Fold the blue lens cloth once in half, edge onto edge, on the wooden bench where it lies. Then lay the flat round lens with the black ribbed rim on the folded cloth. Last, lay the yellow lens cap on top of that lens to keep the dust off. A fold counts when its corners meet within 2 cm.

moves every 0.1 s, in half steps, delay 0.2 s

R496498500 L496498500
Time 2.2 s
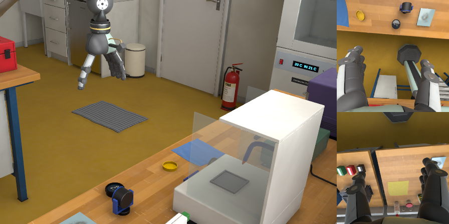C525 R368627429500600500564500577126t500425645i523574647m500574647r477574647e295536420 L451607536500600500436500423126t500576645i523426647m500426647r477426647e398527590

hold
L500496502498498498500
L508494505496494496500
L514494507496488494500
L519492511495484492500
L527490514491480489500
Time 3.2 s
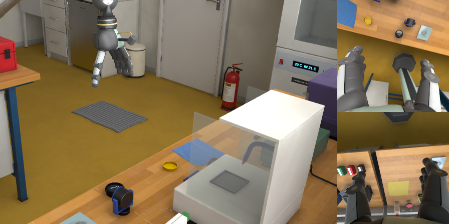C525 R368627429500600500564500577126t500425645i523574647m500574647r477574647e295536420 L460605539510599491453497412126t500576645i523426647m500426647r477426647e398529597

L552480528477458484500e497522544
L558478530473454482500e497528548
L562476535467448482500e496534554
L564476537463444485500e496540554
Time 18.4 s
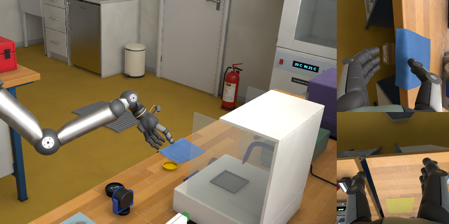C525 R368667429500600500564500577126t500425645i523574647m500574647r477574647e296575420 L505702614566575493554446436063t500544645i523463647m500463647r477463647e395684569

L504500494487504489500t500490500i500503500m500503500r500503500
L503500492485502489500t500498499i500503499m500503499r500503499
L505500490485502489500t500499500i500501500m500501500r500501500
L505498488485504489500t500498500i500501500m500501500r500501500
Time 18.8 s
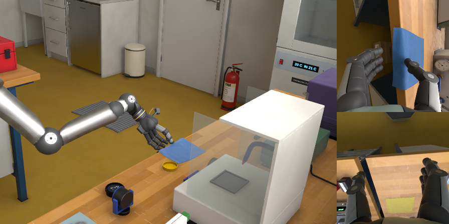C525 R368667429500600500564500577126t500425645i523574647m500574647r477574647e296575420 L506703613572567483547435441048t500535645i523469647m500469647r477469647e399679562

L505498490485504487500t500498500
L505498490485504487500t500495499i500503499m500503499r500503499
L507498488485504489500t500498500i500501500m500501500r500501500
L505498488485504489500i500501500m500501500r500501500
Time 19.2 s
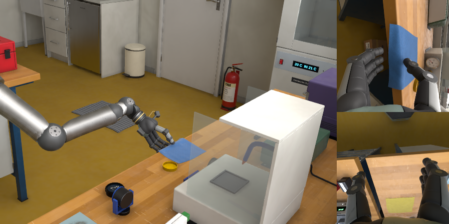C525 R368667429500600500564500577126t500425645i523574647m500574647r477574647e296575420 L508704610577558474539424448045t500534645i523471647m500471647r477471647e403672557

L505498490487504489500t500496500i500502500m500502500r500502500
L502496494491502491500t500499500i500502500m500502500r500502500
L500494496492502493500t500495500i500505500m500505500r500505500
L498494498494502496500t500495500m500505500r500505500
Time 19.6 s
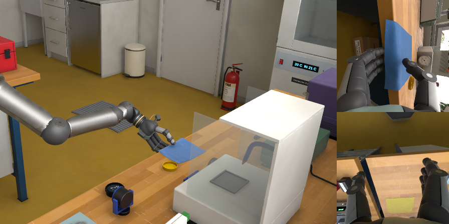C525 R368667429500600500564500577126t500425645i523574647m500574647r477574647e295575420 L510703608581548466532416456041t500531645i523472646m500472646r477472646e407665556

L498492500t500493500i500506500m500506500r500501500
L498490502498498500500t500492500m500505500r500500499
L496490502500496500500t500496500i500505500m500505500r500501499
L496490502500494500500t500496500i500505500m500505500
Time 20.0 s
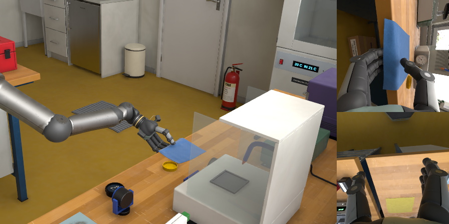C525 R368667429500600500564500577126t500425645i523574647m500574647r477574647e295575420 L510703608582545464529414458030t500525645i523478646m500478647r477472647e409663557

L496492502500492500500t500496500i500505500m500505500r500500501
L496490504500490500500t500496500i500505500m500505500
L494490504500490500500t500496500i500505500m500505500
L494492502500490500500t500496500i500505500m500505500
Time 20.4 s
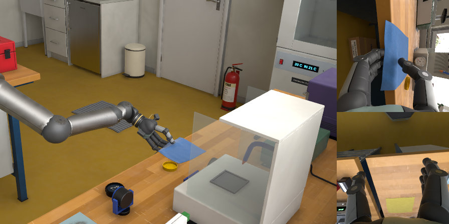C525 R368667429500600500564500577126t500425645i523574647m500574647r477574647e295575420 L509701608583545468532414460020t500520645i523483646m500482647r477473647e408663555

L494492504500490498500t500496500i500505500m500505500r500500499
L494492502500492498500t500496500i500505500m500505500
L494492502t500496500i500505500m500505500
L496492502500498500500t500496500i500505500m500505500
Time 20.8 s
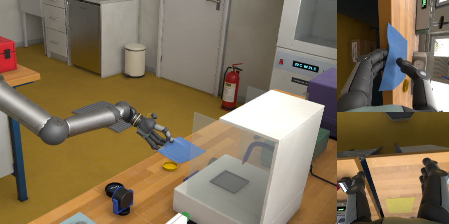C525 R368667429500600500564500577126t500425645i523574647m500574647r477574647e296575420 L509700609586545474534414462010t500516645i523488647m500488647r477473647e407663551

L498492504t500496500i500505500m500505500
L496492502t500496500i500505500m500506500
L496492500502500502500t500496500i500505500m500506500
L498492498506500504500t500495500i500505500m500506499
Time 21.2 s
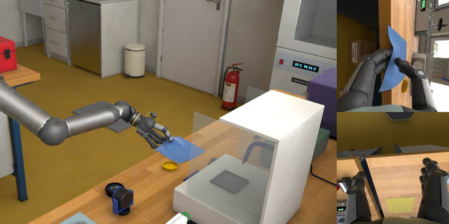C525 R368667429500600500564500577126t500425645i523574647m500574647r477574647e296575420 L508699610586545475535414463001t500512645i523494647m500493647r477473646e407662550

L500488496511498509500t500494500i500504500m500506499
L502484494517498515500t500497498i500501499m500504498
L505480492523500520500t500493497i500503499m500507497r500503500
L505478490524500522500t500490495i500504498m500510496r500505499
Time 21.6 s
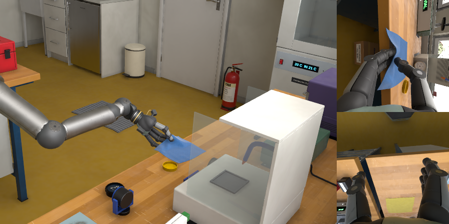C525 R368667429500600500564500577126t500425645i523574647m500574647r477574647e296575420 L509697609583551479539418458000t500512646i523499647m500494649r477473646e405666550

L507478488526500524500t500488495i500505498m500510496r500506499
L507478488526500526500
L507476488526502526500i500502499
L509478485526502524500
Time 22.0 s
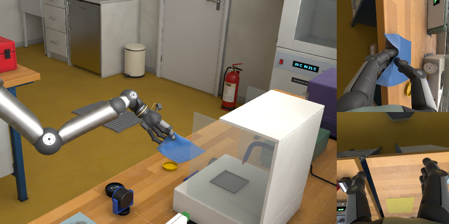C525 R368667429500600500564500577126t500425645i523574647m500574647r477574647e296575420 L510694608573568491552436444000t500511646i523503645m500494648r477477646e400677559

L511480483528500524500
L511482481528500526500
L513482481526502526500
L515482481526502524500e533448540
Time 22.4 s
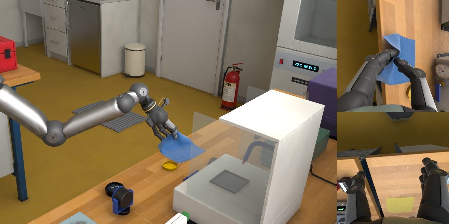C525 R368667429500600500564500577126t500425645i523574647m500574647r477574647e295575420 L513690605559581506563460433000t500511646i523504645m500493648r477479645e400679576

L516482479526500524500
L516484479524500524500
L518486477522502522500
L522492474521502520500
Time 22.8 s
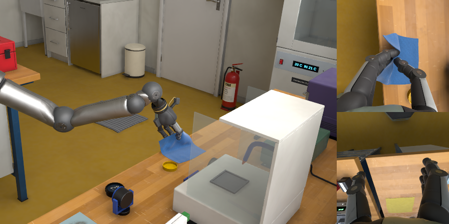C525 R368667429500600500564500577126t500425645i523574647m500574647r477574647e295576420 L516687601542588523568487428000t500511646i523504645m500493648r477479645e407668585

L524496472517500515500
L524498474511500509500
L520500475508500507500
L511500481506500504500
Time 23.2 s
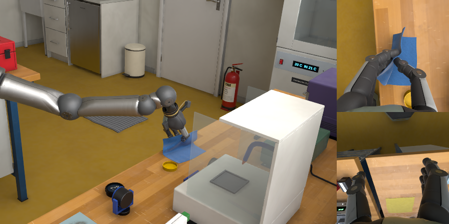C525 R368667429500600500564500577126t500425645i523574647m500574647r477574647e295575420 L521687596530588536568507427000t500511645i523504644m500493649r477479645e415652581

L505498488
hold
hold
L494496500
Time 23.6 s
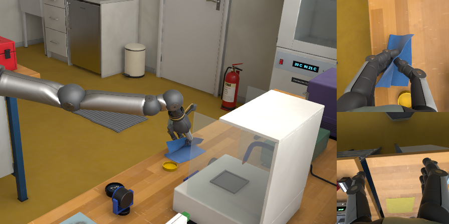C525 R368667429500600500564500577126t500425645i523574647m500574647r477574647e295575420 L525687592527588539568511428000t500510645i523504644m500493649r477479645e419640573

hold
hold
hold
L492496499
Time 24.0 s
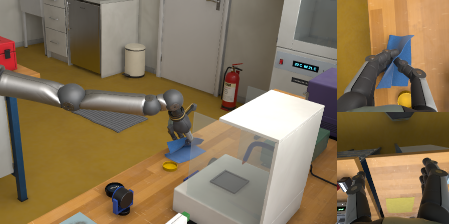C525 R368667429500600500564500577126t500425645i523574647m500574647r477574647e295575420 L525687592527588539568511427000t500510645i523504644m500493649r477479645e419640573

L490496499
hold
hold
hold
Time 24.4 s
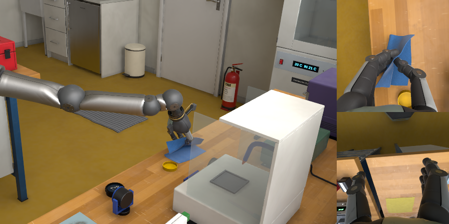C525 R368667429500600500564500577126t500425645i523574647m500574647r477574647e295575420 L524687592527588539568511427000t500510645i523504644m500493649r477479645e419641573

hold
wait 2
L494496500500496498500
L494496500498490496500
L494498500495482492500
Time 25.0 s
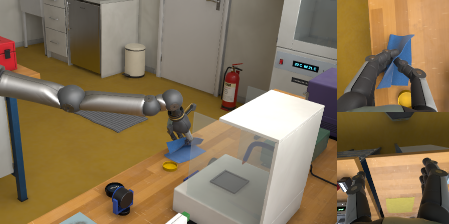C525 R368667429500600500564500577126t500425645i523574647m500574647r477574647e295575420 L524687592527588539568511427000t500510645i523504644m500493649r477479645e419641574

L494498500491474487500
L494496500491470485500
L494496500491468485500
L494496500491468485500
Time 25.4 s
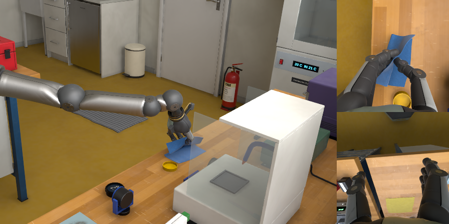C525 R368667429500600500564500577126t500425645i523574647m500574647r477574647e295575420 L524687592527588539577504436000t500510645i523504644m500493649r477479645e419640572

L492496499491468485500
L492496501491470485500
L494496500491472487500
L494496500493478489500
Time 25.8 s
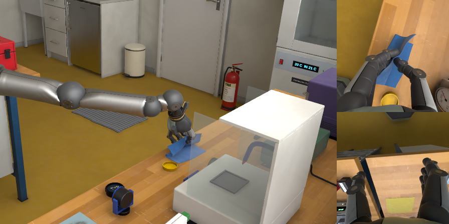C525 R368667429500600500564500577126t500425645i523574647m500574647r477574647e295575420 L524687592527588539590491457000t500510645i523504644m500493649r477479645e419636570

L492496499496486494500
hold
hold
hold
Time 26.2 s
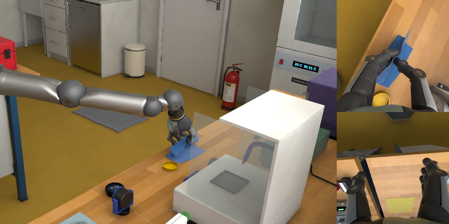C525 R368667429500600500564500577126t500425645i523574647m500574647r477574647e295575420 L524687592527588539595483473000t500510645i523504644m500493649r477479645e420634568

hold
hold
L494498500498500498500
L496500498498502498500
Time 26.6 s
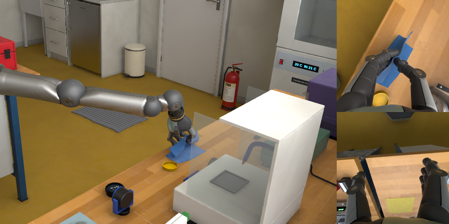C525 R368667429500600500564500577126t500425645i523574647m500574647r477574647e295575420 L524687592527588539595483474000t500510645i523504644m500493649r477479645e420634568

L496502496498506498500e498516502
L498506494498508498500e498520504
L501510492498508498500
L503508492498508498500
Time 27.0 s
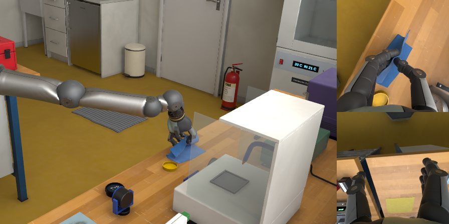C525 R368667429500600500564500577126t500425645i523574647m500574647r477574647e295575420 L525688592529588538594481472000t500510645i523504644m500493649r477479645e419636569

L501508490496506496500
L501508492496506496500
L500508494
L498506496498504498500
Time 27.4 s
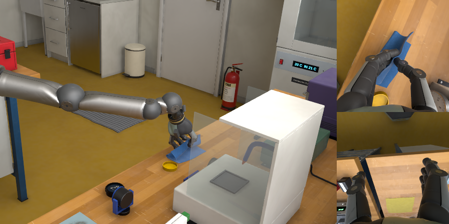C525 R368667429500600500564500577126t500425645i523574647m500574647r477574647e295575420 L527690590532588534592479467000t500510645i523504644m500493649r477479645e419639569

L496502496
L496502498498502498500
hold
hold
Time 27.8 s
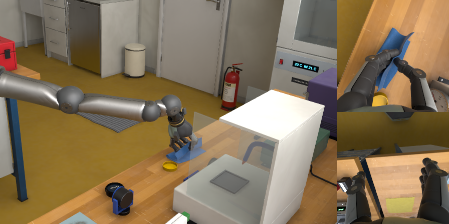C525 R368667429500600500564500577126t500425645i523574647m500574647r477574647e295575420 L528693589534588532591477465000t500510645i523504644m500493649r477479645e419641569

hold
hold
hold
L492492501500498500500
L490486503502498502500
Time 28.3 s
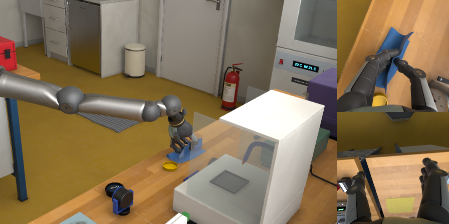C525 R368667429500600500564500577126t500425645i523574647m500574647r477574647e295575420 L528693588535588532591477465000t500510645i523504644m500493649r477479645e418641569

L488478505504498504500
L485474509504498504500
L481474513504498504500
L479476517506498504500
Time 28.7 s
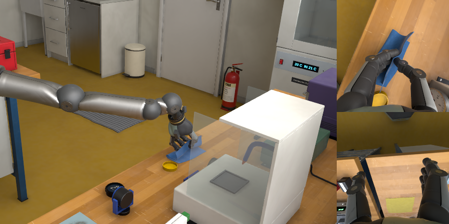C525 R368667429500600500564500577126t500425645i523574647m500574647r477574647e295575420 L527690589533588534591479465000t500510645i523504644m500493649r477479645e419639569

L475482518508498507500
L472488520508500507500
L472494522506500504500
L474496524506500504500
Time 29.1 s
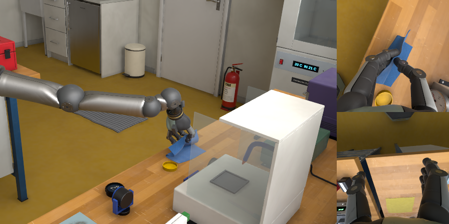C525 R368667429500600500564500577126t500425645i523574647m500574647r477574647e295575420 L523686593529588538593484466000t500510645i523504644m500493649r477479645e419639570

L474502524504500504500
L472506522e492530522
L474508520502500502500e490532523
L479510519e491526517
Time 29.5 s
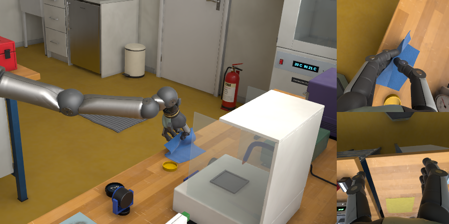C525 R368667429500600500564500577126t500425645i523574647m500574647r477574647e295575420 L519687598526588540593488465000t500510645i523504644m500493649r477479645e418645574

L483508513e493516508
L487504507
L492498503
hold
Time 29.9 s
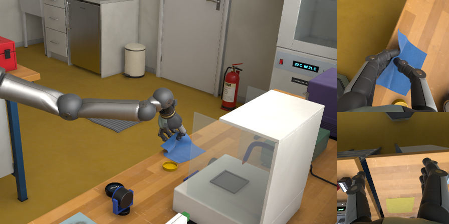C525 R368667429500600500564500577126t500425645i523574647m500574647r477574647e295576420 L515689602526588541593489465000t500510645i523504644m500493649r477479645e416652579

hold
hold
hold
hold
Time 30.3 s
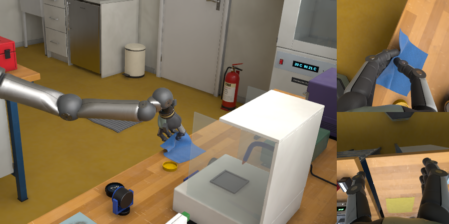C525 R368667429500600500564500577126t500425645i523574647m500574647r477574647e295575420 L515689602526588541593489465000t500510645i523504644m500493649r477479645e415652579

L498498502
hold
hold
hold
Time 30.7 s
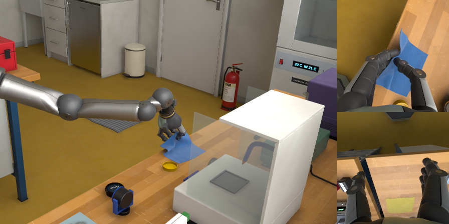C525 R368667429500600500564500577126t500425645i523574647m500574647r477574647e295575420 L515689602526588541593489465000t500510645i523504644m500493649r477479645e415652579

hold
L496496498
L500494496504500502500
L503492492508500505500
L507490486511498509500
L511488485515498513500
L515486483513498509500e517414455
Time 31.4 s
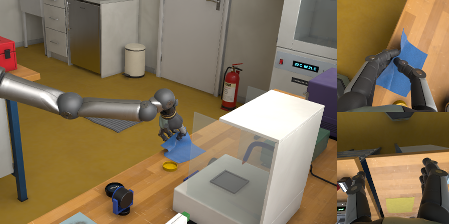C525 R368667429500600500564500577126t500425645i523574647m500574647r477574647e295575420 L516689601524587543593492465000t500510645i523504644m500493649r477479645e416649577

L511490483
L509498483498500498500
L507500484494500496500
L503500488494500496500
